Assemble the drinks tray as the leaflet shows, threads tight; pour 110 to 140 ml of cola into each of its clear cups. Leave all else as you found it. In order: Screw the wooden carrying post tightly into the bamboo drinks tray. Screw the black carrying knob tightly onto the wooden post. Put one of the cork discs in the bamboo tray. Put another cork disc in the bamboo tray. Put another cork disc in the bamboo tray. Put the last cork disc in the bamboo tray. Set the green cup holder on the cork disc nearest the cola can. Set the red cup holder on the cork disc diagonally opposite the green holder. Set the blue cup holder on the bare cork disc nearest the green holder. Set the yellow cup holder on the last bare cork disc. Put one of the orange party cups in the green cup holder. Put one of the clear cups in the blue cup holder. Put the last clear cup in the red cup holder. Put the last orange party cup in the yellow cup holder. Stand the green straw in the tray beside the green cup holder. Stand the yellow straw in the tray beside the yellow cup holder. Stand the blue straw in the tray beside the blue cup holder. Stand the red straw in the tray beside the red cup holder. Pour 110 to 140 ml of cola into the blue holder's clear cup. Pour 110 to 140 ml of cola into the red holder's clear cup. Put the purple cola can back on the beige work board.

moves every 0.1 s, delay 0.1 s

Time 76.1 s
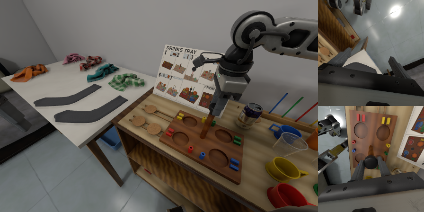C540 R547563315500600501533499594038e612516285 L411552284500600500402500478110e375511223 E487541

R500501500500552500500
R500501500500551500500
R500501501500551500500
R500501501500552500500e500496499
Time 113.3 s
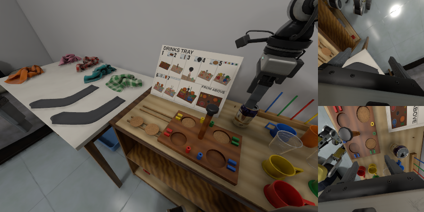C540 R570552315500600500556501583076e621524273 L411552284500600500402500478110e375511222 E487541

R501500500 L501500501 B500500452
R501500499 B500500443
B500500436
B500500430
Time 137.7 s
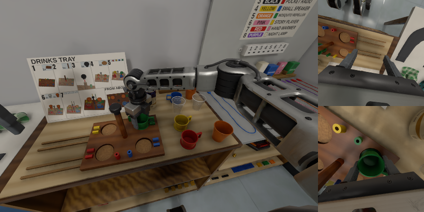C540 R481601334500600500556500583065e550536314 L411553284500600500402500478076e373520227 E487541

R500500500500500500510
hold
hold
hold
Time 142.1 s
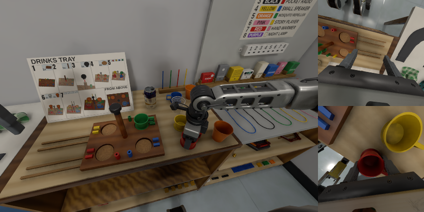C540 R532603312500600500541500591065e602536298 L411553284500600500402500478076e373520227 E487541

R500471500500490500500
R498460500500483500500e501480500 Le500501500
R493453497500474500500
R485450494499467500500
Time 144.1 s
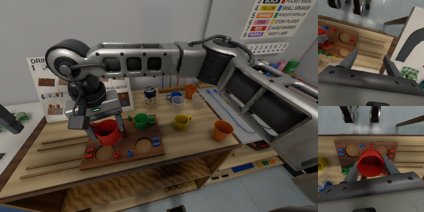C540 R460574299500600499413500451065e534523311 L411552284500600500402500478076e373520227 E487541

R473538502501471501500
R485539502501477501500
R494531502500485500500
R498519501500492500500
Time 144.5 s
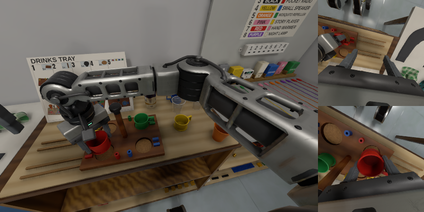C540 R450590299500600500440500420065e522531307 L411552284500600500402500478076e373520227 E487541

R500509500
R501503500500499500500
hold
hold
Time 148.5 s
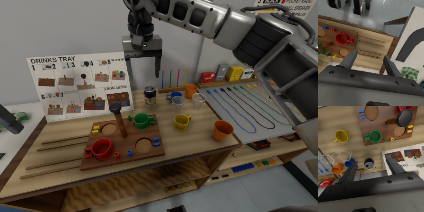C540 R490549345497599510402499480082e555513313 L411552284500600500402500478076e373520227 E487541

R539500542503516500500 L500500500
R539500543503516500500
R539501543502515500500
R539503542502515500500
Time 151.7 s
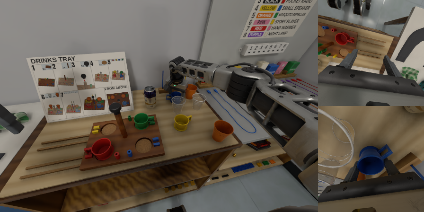C540 R528603384510598518413500549065e561539314 L411552284500600500402500478076e373520227 E487541

hold
hold
R500493500500502500500
R500484500500504500500
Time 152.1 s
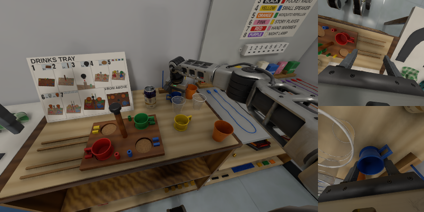C540 R528603384510598518413500549065e561539314 L411552284500600500402500478076e373520227 E487541

R501471500500510500500
R501461498500517500500
R497452492500525500500
R493450484500532500500
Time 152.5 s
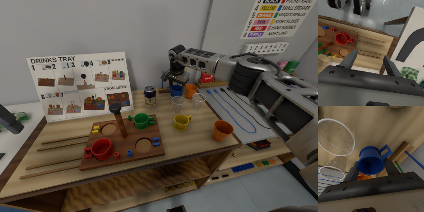C540 R528589383513598516424500565065e561534314 L411552284500600500402500478076e373520227 E487541

R487458473500536500500
R483469464500538500500
R481481460499538500500
R479491458499538500500
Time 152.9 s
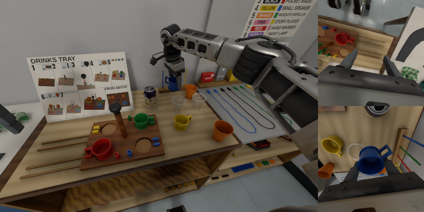C540 R522572370519598507470499595065e560525314 L411552284500600500402500478076e373520227 E487541

R478498457499539500500e500491499
R479501458499539500500e501486498
R479501459499539500500e500487498
R478501459499539500500
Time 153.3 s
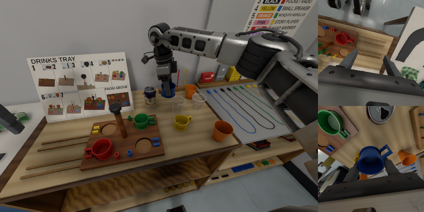C540 R512571352520598495527499596065e561521314 L411553284500600500402500478076e373520227 E487541

R478501459500539500500
R478501458500539501500
R477501458499539501500
R476501458499539500500
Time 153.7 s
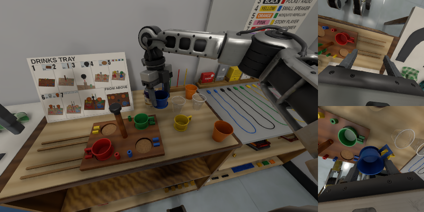C540 R503571334514598485576499565065e561520314 L411553284500600500402500478076e373520227 E487541

R474504456499538500500
R474508456500538501500
R476520459500538501500
R479532464499535500500
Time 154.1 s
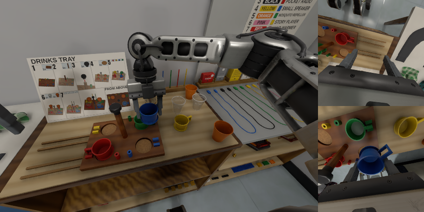C540 R492574315503598480599500513065e561520314 L411553284500600500402500478076e373520227 E487541

R485538475499529500500
R491538486499523500500
R496530494500515501500
R499519498500508501500
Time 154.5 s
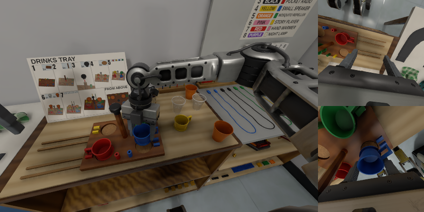C540 R486590305495598479596499473065e560527314 L411553284500600500402500478076e373520227 E487541

R500509500500504500500
hold
hold
hold
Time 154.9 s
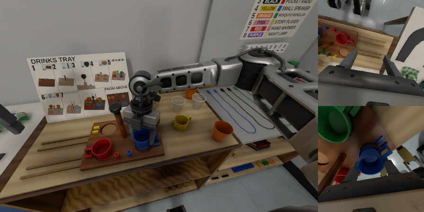C540 R486593305494598480595500468065e561529314 L411553284500600500402500478076e373520227 E487541

hold
R500506499501500500500
R499512499
R499514499
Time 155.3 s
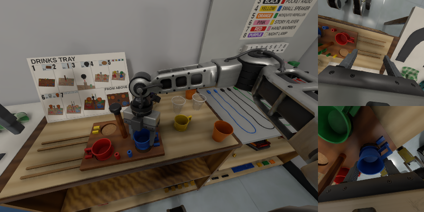C540 R486595305494598481595500468065e561530314 L411553284500600500402500478076e373520227 E487541

R500512500
R500510500
R500508500
R500505500
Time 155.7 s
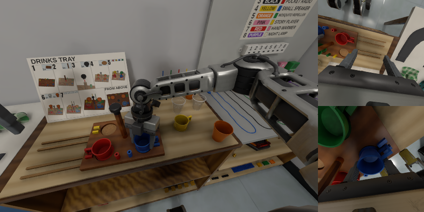C540 R485600305494598481595500468065e560532315 L411553284500600500402500478076e373520227 E487541

hold
R500500500
hold
R500500500500500500510
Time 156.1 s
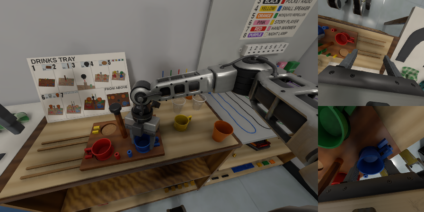C540 R486601305494598481595500468065e560533315 L411553284500600500402500478076e373520227 E487541

hold
hold
hold
hold
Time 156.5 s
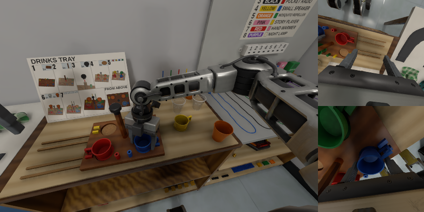C540 R485601305494598481595500468075e560533315 L411553284500600500402500478076e373520227 E487541

hold
R500493500
R500485500
R500478500500497500500
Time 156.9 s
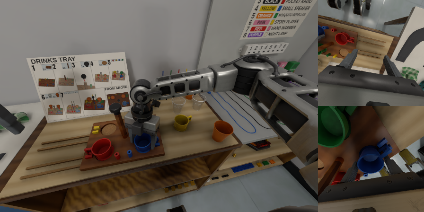C540 R486599305494598481595500468075e560533314 L411553284500600500402500478076e373520227 E487541

R502474500500493500500
R508471501501485499500
R515472502502475499500
R522477503502468500500
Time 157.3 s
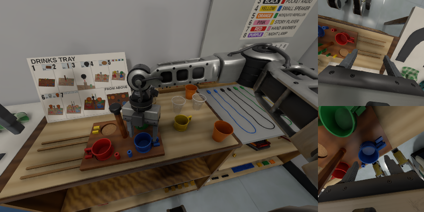C540 R488587305497598481599500485075e561527314 L411553284500600500402500478076e373520227 E487541

R528482504501464500500
R530486505501463500500
R528488505502463501500
R526489505502462501500
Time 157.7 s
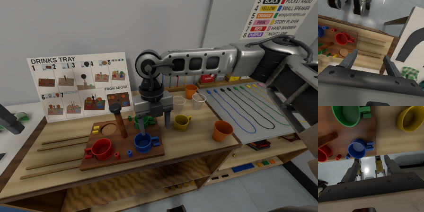C540 R500579307506599485593500538075e567523313 L411553284500600500402500478076e373520227 E487541

R525489505502462501500
R524489505502462501500
R523490505501462501500
R522490504501463501500
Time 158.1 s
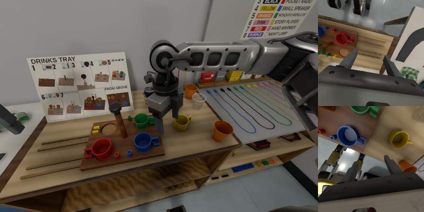C540 R511574309511599493557500582075e576522311 L411553284500600500402500478076e373520227 E487541

R522490504501463502500
R522490504500462502500
R521491504500462501500
R521491504500462502500
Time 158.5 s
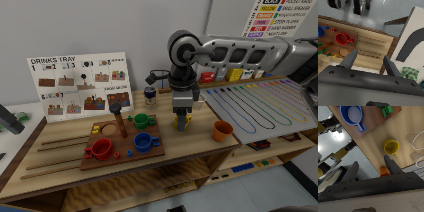C540 R520570311510600500503500600075e586522307 L411553284500600500402500478076e373520227 E487541

R521490504499462502500e525499486
R522490504499463501500
R522490504499463501500
R522490503498462501500
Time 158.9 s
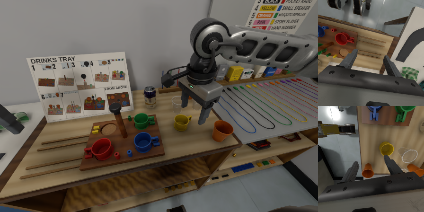C540 R530565313506600504449500586075e596522302 L411552284500600500402500478076e373520227 E487541

R523489503498462501500
R524489504498462501500
R525489504498462501500
R527488504498463501500
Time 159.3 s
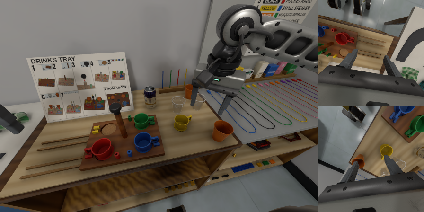C540 R540561314501600503410500544075e606523294 L411552284500600500402500478076e373520227 E487541

R529486503498463500500e517499481
R529486503498467500500e515498482
R527488503499473499500
R520491503499481499500
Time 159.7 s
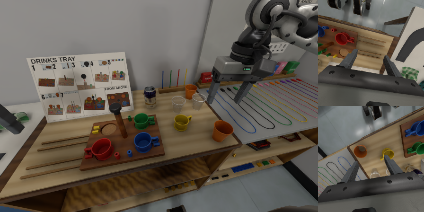C540 R553555316499600501400499494075e613524286 L411553284500600500402500478076e373520227 E487541

R513494502499488500500 L501500501500500500506
R507497501 L507500503500501500500
L512500505
R500500500500500499500 L509500504
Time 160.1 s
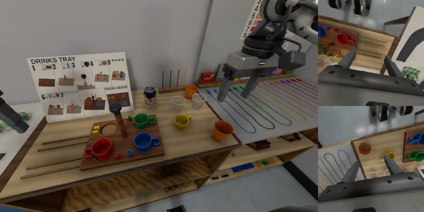C540 R558553316499600500402499479075e616524282 L413553285500600500402500479082e374519228 E487541

hold
hold
hold
hold
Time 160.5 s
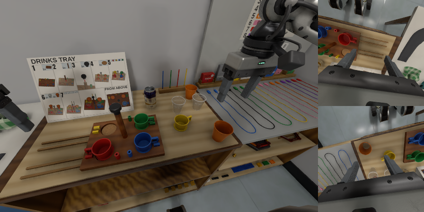C540 R558553316500600500402500478075e616524283 L415553285500600500402500479082e374519230 E487541

hold
L520500509501502500500
L540500518501505500500
R501501501 L550500522501506500500
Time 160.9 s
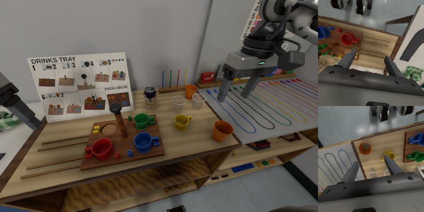C540 R558552316500600500402500478075e616524283 L421553288500600501402500481082e375518233 E487541

L552500523502507500500e522484545
L553500523503508500500e527483544
L554500524503508500500e531486544
L554500524502508500500e534491543
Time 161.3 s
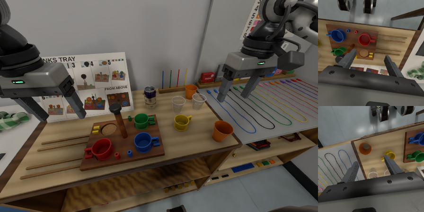C540 R558553316500600500402500478075e616524283 L444553298499600504400499492082e384511253 E487541

L554500524503509499500e537491539
L554500524503510499500
L553499524503510499500
L554500524503510499500
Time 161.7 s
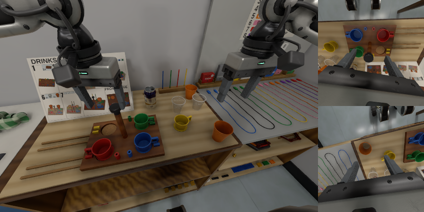C540 R558553316500600500402500478075e616524283 L467553308500600507400500506082e401507270 E487541

L554500524504510499500
L554500525504511499500
L554499525503511499500
L554499525503510499500e552498513
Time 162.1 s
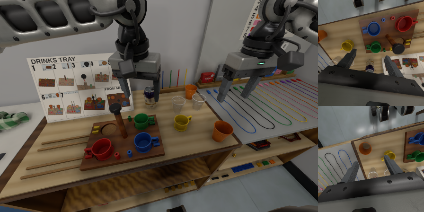C540 R558553316500600500402500478075e616524283 L491553319502599511402500522082e422507282 E487541

L553501524504510499500
L552505524504510499500
L551513523503510499500
L543527520503509499500
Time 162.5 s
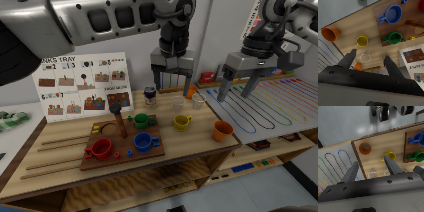C540 R558553316500600500402500478075e616524283 L515554329505599514407500536082e446508287 E487541

L534539517503508498500
L521549512503508498500
L510555507503507499500
L502554503502506499500
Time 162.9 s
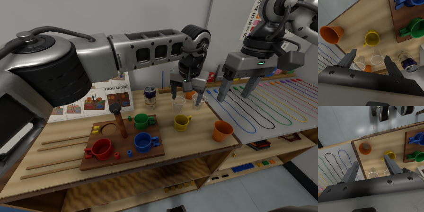C540 R558553316500600500402500478075e616524283 L528573334509598516412500547082e461518288 E487541

L500549501502505499500
L499537501501504499500
L500523500
L499510500
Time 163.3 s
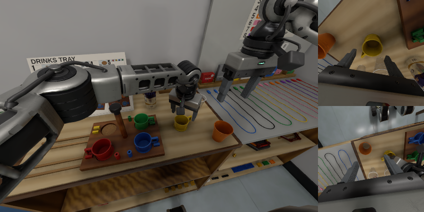C540 R558553316500600500402500478075e616524283 L528591335511598517416500553082e460529289 E487541

hold
hold
hold
hold
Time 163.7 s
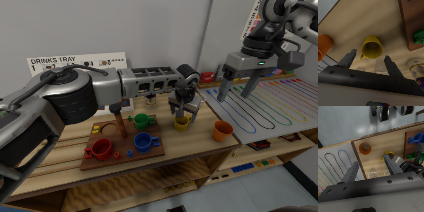C540 R558553316500600500402500478075e616524283 L528593335511598517416500553082e460530289 E487541

L500505501
L500511501500501500500
L500518500
L500522500
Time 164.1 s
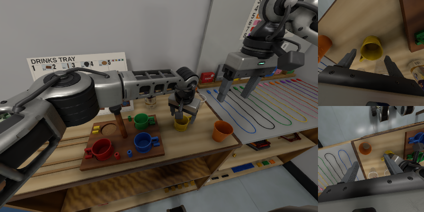C540 R558553316500600500402500478075e616524283 L528596335511598517416500554082e460531289 E487541

L500519500
L500513500
hold
hold
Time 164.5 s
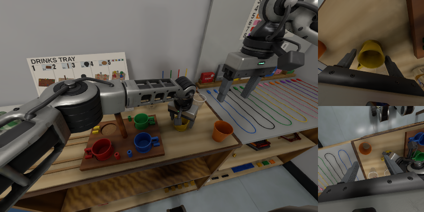C540 R558553316500600500402500478075e616524283 L528603335512598517416500554082e461536289 E487541

L500500500501500500474
hold
hold
hold
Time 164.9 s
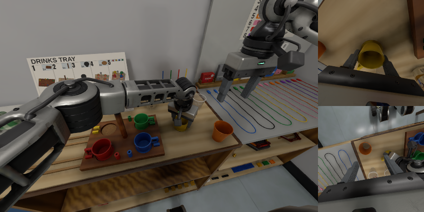C540 R558553316500600500402500478075e616524283 L528603335512598518416500554064e461536289 E487541

hold
hold
L500493500500499500500
L500484500500497500500
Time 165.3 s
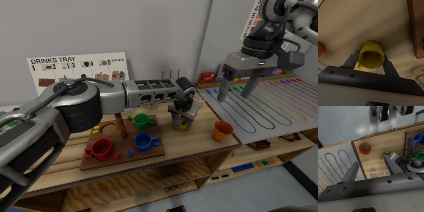C540 R558553316500600500402500478075e616524283 L528603335511598518416500554064e461536289 E487541

L499472500499492500500
L499461500499487500500
L499452500500481501500
L497447501500476500500
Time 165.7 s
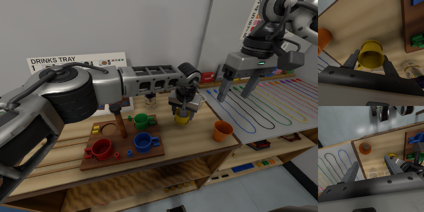C540 R558553316500600500402500478075e616524283 L528589335509598519409500541064e460529289 E487541

L490446503500472500500
L480450506500470500500
L467460510500468500500
L457471513500466500500
